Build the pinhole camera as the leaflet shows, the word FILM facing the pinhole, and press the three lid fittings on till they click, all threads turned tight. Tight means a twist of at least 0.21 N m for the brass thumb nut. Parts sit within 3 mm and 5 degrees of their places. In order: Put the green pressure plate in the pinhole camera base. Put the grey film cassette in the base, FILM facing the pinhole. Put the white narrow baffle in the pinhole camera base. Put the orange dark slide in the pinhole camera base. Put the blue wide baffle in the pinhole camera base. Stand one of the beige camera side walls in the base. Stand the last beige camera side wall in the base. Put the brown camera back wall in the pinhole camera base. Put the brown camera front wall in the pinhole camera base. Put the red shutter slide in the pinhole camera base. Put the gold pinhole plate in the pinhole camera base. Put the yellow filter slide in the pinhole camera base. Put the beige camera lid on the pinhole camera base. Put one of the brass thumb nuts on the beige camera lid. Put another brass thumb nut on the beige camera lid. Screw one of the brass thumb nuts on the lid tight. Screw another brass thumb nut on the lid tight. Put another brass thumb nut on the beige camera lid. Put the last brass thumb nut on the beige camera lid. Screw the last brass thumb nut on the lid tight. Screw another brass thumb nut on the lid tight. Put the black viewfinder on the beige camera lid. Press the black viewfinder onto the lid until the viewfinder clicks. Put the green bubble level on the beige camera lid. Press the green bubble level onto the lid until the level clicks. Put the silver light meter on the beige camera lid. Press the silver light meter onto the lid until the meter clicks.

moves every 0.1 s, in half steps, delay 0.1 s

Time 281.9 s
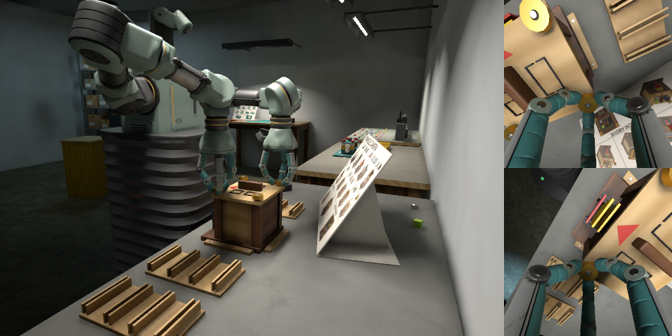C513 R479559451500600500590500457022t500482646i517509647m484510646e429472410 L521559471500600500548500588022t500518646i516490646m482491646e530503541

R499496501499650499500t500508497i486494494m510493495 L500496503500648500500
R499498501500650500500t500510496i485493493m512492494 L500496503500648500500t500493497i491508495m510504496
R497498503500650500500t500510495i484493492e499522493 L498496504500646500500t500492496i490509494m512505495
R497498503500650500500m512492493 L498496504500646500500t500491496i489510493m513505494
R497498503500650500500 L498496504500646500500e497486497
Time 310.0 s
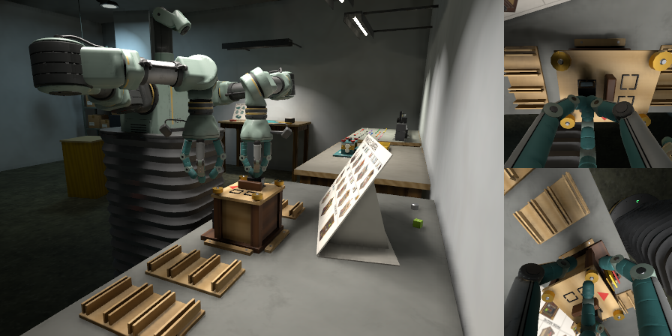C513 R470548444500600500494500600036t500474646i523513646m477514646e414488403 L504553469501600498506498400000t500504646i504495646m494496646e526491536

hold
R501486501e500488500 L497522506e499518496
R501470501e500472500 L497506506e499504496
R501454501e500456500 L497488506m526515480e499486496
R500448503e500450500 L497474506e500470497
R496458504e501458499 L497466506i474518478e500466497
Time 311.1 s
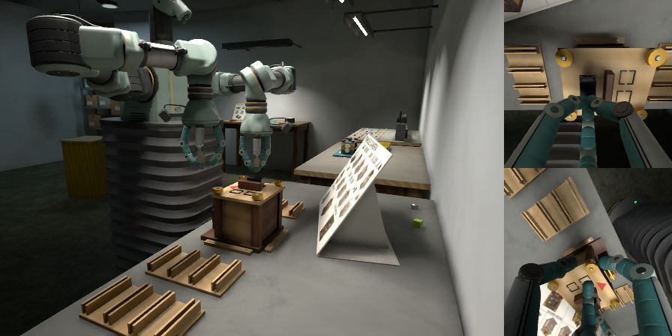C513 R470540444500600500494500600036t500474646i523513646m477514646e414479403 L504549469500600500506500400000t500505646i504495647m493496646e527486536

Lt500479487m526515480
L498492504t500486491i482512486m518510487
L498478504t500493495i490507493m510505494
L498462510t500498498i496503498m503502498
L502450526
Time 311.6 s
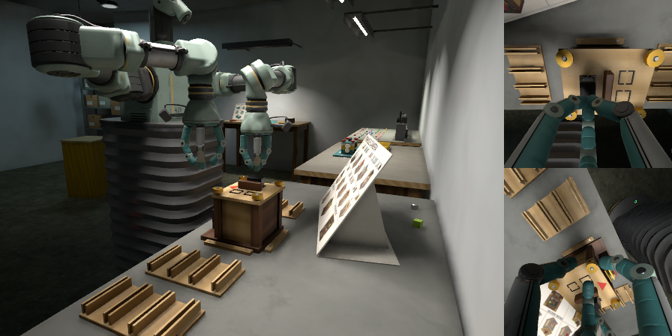C513 R471540444500600500494500600036t500474646i523513646m477514646e414479403 L504547469500600500506500400000t500506646i504495647m493496646e527486536

L504454554t500498498i497502498m503501498
L511472594t500506499i504498499m496497499
L516494628t500518500i516491500m486492500
L518508651t500523500i521488500m481489500
L517514656
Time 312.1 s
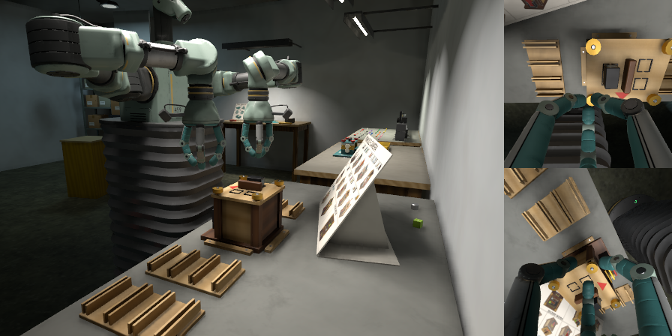C513 R470540444500600500494500600036t500474646i523513646m477514646e414479403 L506541485501600499506499400017t500518646i512491647m485492646e533481547

L517514656i511495500m491494500e547518632
L516514655503498500500e538520634
L516512655i501500500m500499500
L516512655t500499500
L518512653
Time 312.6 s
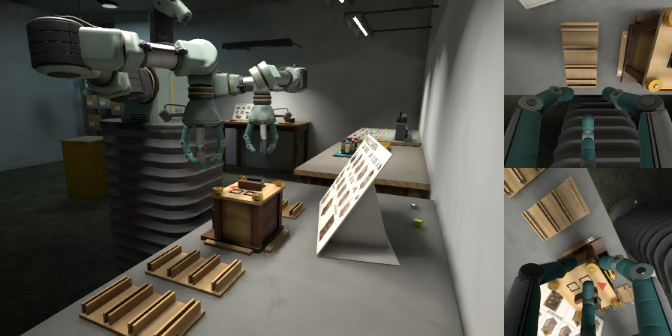C513 R470540444500600500494500600036t500474646i523513646m477514646e413480403 L510544517501600499506499400046t500531646i526484647m473485646e543484576

L518514653i500501500
L516512646
L514510632
L509508601
L505504567
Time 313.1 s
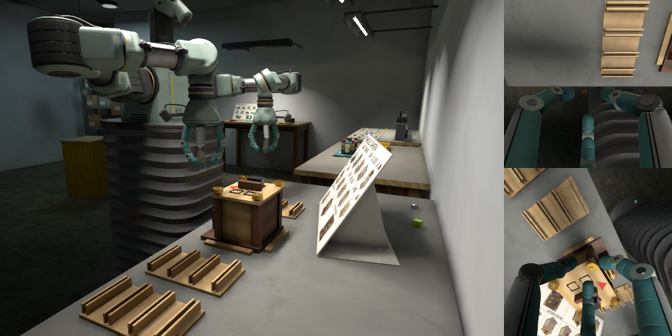C513 R471540444500600500494500600036t500474646i523513646m477514646e413480403 L514547548501600500507499400044t500530646i526485647m474485646e542486609

L503502533
hold
hold
hold
hold
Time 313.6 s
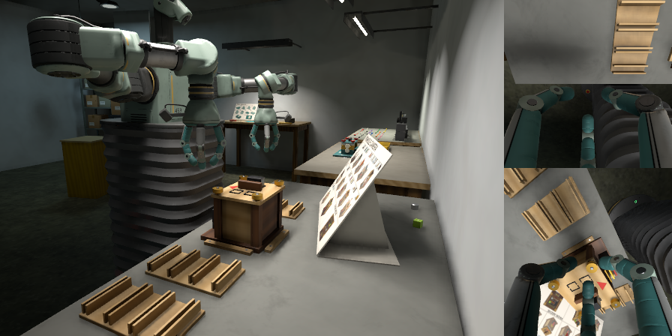C513 R471540444500600500494500600036t500474646i523513646m477514646e413480403 L515548554500600500506500400044t500530646i526485647m474485646e540486619

hold
hold
L496498501
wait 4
B500500498
B499501492
B499503484
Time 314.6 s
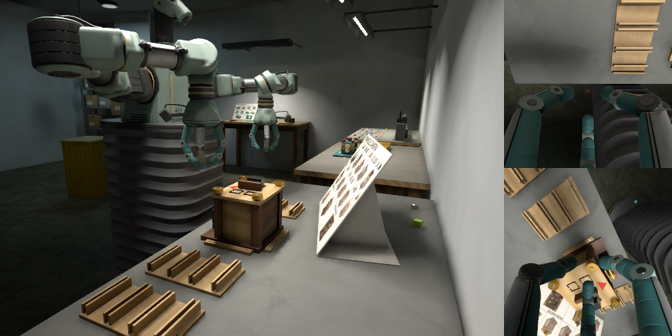C513 R471540444500600500495500600036t500474646i523513646m477514646e413480403 L515548554501600500506500400044t500530646i526485647m474485646e540486619

B498505476
B498507469
B497508462
B497510454
B496511448
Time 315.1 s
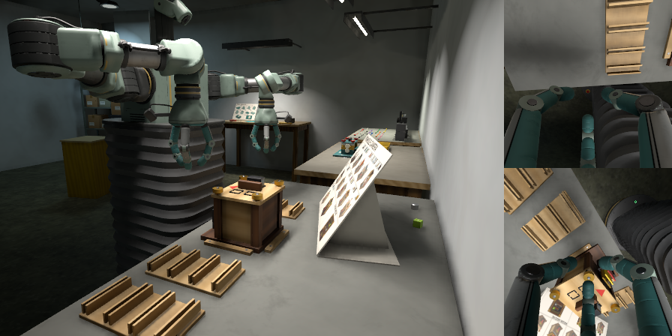C513 R462540442500600500503500600036t500474646i523513646m477514646e401480407 L515548548501600500498500400044t500530646i526485647m474485646e546486611

B496512441
B496513436
B496515430
B495516426
B495516421
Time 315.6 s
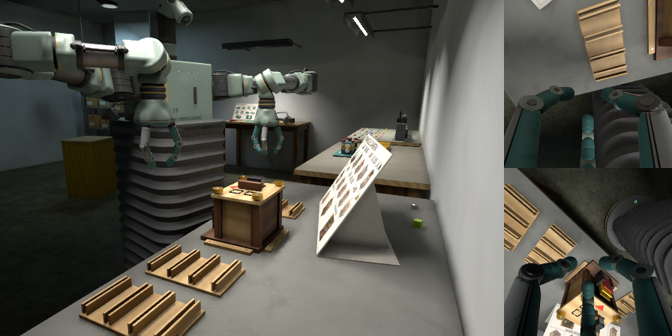C513 R440540442500600500524500597036t500474646i523513646m477514646e374480420 L515548535501600500477500403044t500530646i526485647m474485646e558486589

B495517417
B495518414
B495519412
B495519411
B495519409
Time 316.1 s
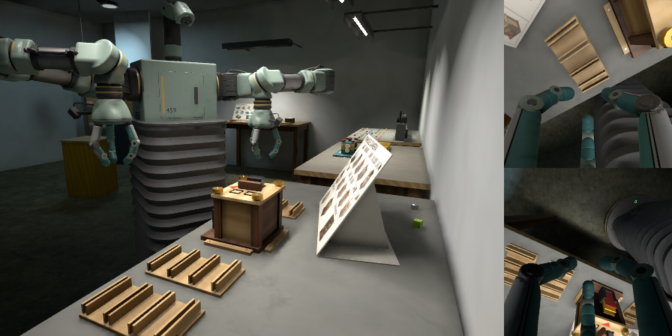C513 R412540450500600500551500586036t500474646i523513646m477514646e342480448 L509548517501600500450500414044t500530646i526485647m474485646e567486557

B494519409
B494519409
B494519411
B495518412
B495518414
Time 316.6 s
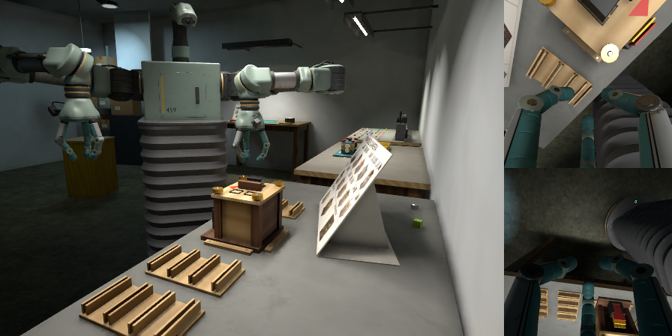C513 R384540467500600500575500566036t500474646i523513646m477514646e317480487 L498548500500600500425500434044t500530646i526485647m474485646e565486520

B495517417
B495517421
B496516426
B496515430
B496513436
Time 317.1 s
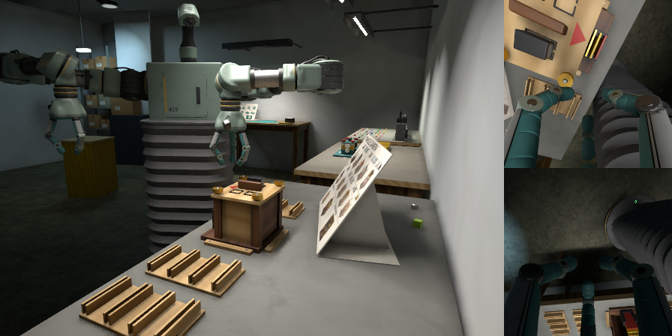C513 R366540489500600500591500542036t500474646i523513646m477514646e307480527 L484548488500600500410500457044t500530646i526485647m474485646e554486488

B496512442
B496511448
B497509454
B497508461
B498506469
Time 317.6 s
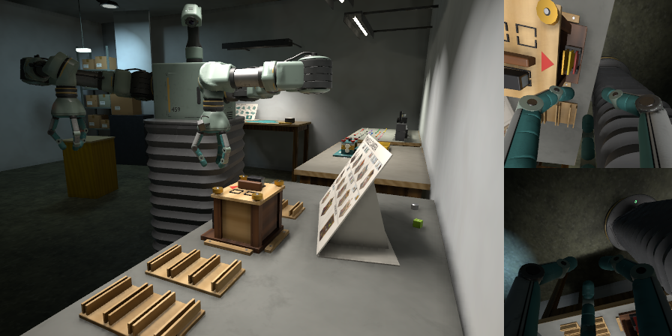C513 R357540507500600500597500523036t500474646i523513646m477514646e306480556 L473548483500600500403500476044t500530646i526485647m474485646e541486469

B498505477
B499503484
hold
hold
hold
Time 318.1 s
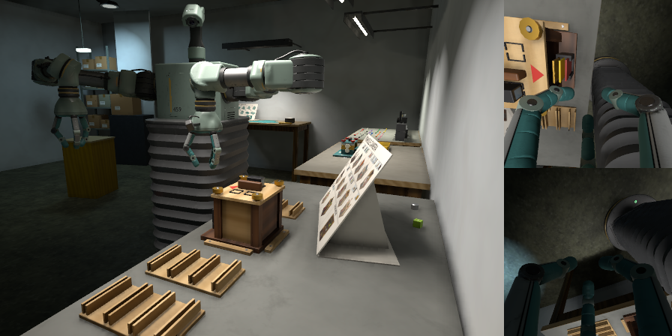C513 R354540514500600500599500515036t500474646i523513646m477514646e308480567 L468548481500600500401500484044t500530646i526485647m474485646e535486462

L513488499500492500500 B500500500
L527472494500480500500
L557446485500458500500
L583426477497438500500
L611414475499422499500
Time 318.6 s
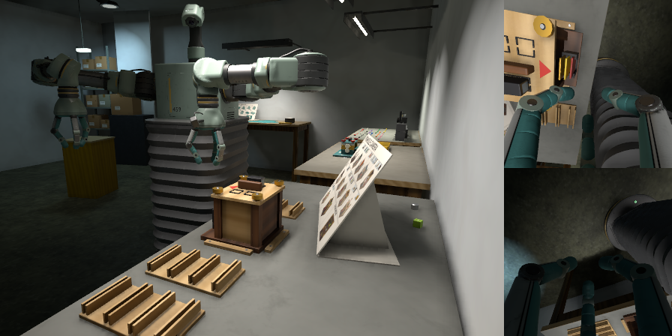C513 R354540514500600500599500515036t500474646i523513646m477514646e308480567 L471545480500600500403500474044t500530646i526485647m474485646e540485465

L628410479499412499500
L641416486500410500500
L647424494500408500500
L651434498499410499500
L656442502499410499500
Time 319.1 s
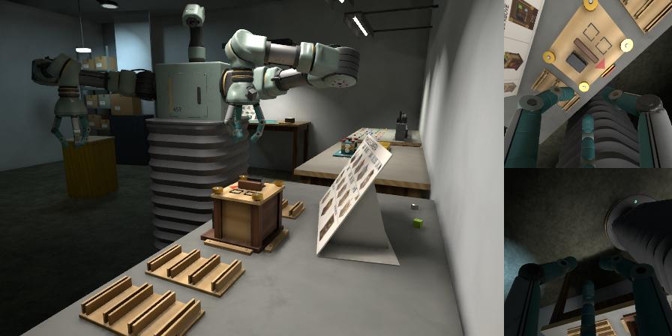C513 R354540514500600500599500515036t500474646i523513646m477514646e308480567 L498527476500600499436499423044t500530646i526485647m474485646e566481486

L658452505499412499500
L658460508499414499500i499500500
L636470510499426499500
L611478511499438499500
L590484509500450497500
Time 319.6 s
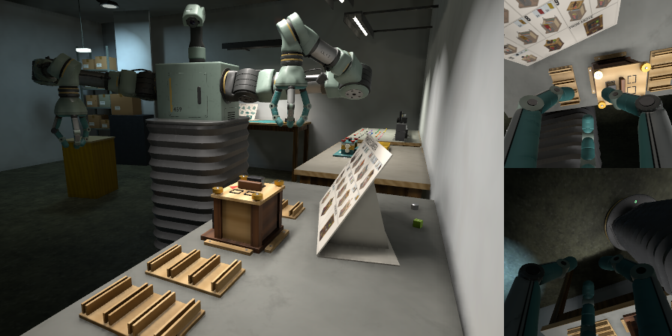C513 R354540514500600500599500515036t500474646i523513646m477514646e308480567 L531517477500600499495499400044t500530646i526485647m474485646e583489512

L589488507500450497500
Re502500496 L610490509500440497500e524484587
L638490513499424499500e522476608
L659494518499414499500e519468617
L666500520497408500500e511464608
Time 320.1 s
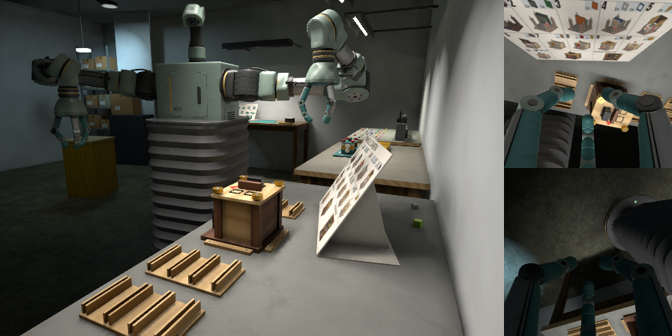C513 R354540514500600500599500515036t500474646i523513646m477514646e308480567 L553515478501600499537499407044t500530646i525485647m474485646e588490529

L665508518496406498500e504464592
L662516515496404498500e499464572
L658526514496402498500e498476551
L658538514497400500500
L654554512497396500500
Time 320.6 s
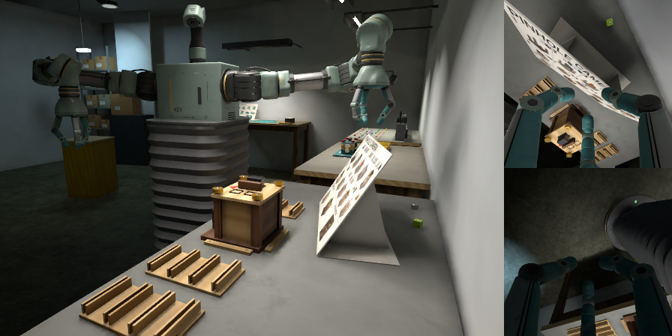C513 R354540514500600500599500515036t500474646i523513646m477514646e308480567 L588517481502600498588498453044t500530646i525485647m474485646e589482548

L648568509497394500500
L636588502497390500500
L618602494497390500500
L592608488496398498500
L566602482496412498500
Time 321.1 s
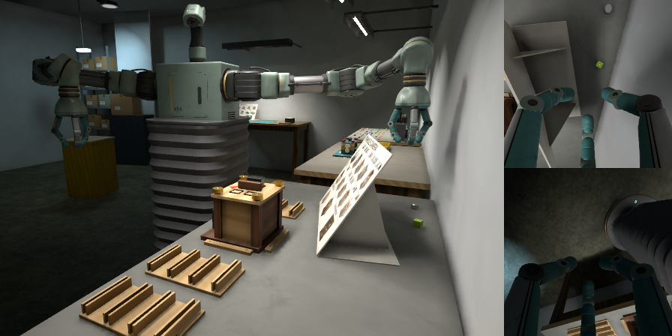C513 R354540514500600500599500515036t500474646i523513646m477514646e308480567 L619533483502600498596499529044t500530646i525485647m474485646e590489547

L542580483496436498500
L523554487497458500500
L510526496499478499500
L503508500
hold
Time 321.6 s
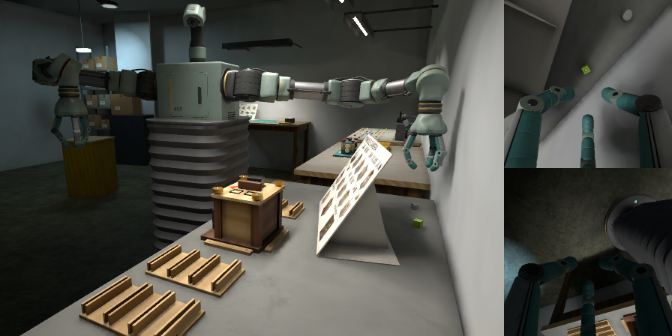C513 R354540514500600500599500515036t500474646i523513646m477514646e308480567 L629549480503600497572500569044t500530646i525485647m474485646e589498540

hold
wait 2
L496498501
L496496501
L496496501
hold
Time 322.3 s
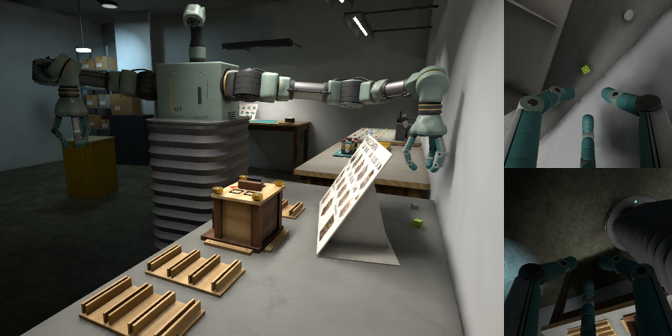C513 R354540514500600500599500515036t500474646i523513646m477514646e308480567 L629550480504600497572499570044t500530646i525485647m474485646e589498540

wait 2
Le501486499
Le503470500
Le501460499
Le503462500
Re502498496 Le500460497
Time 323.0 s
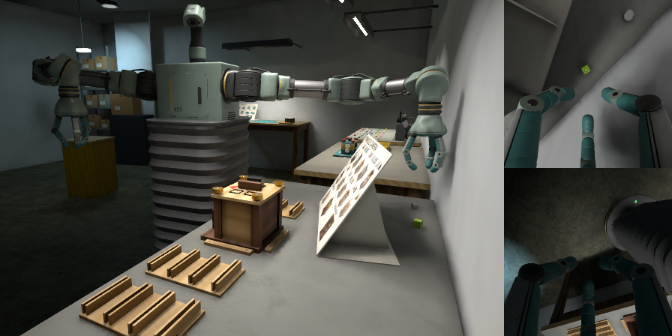C513 R354540514500600500599500515036t500474646i523513646m477514646e308480567 L629549480504600498572499570044t500530646i525485647m474485646e590494541

Le499454499
Le499458496
L498498504e499460493
Le497460491
Le496458490
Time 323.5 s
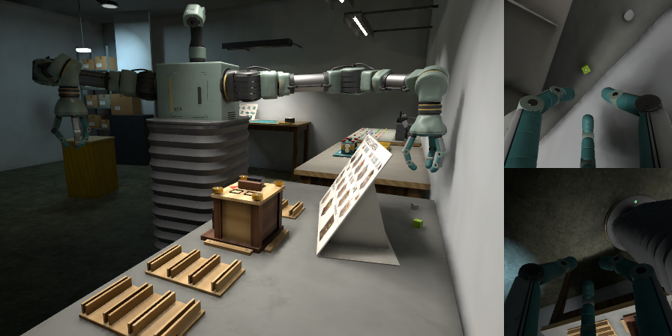C513 R354540514500600500599500515036t500474646i523513646m477514646e308480567 L629549480504600497572499570044t500530646i525485647m474485646e589486541

Le495458489
Le495460486
Le493460484
Le492462483
Le491460478
